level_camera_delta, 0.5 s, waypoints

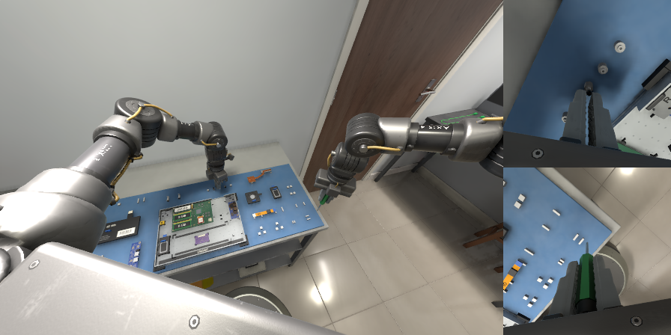R 265 527 324, 0 100 0, 92 0 -39, 16. L -162 656 475, -10 99 -7, 57 0 -82, 5. Base. Head 14 48. Camera 695, 0 74 67, 100 0 0

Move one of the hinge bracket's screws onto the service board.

R500499500500499500484 L500503500501499499501 B500500500 E499500
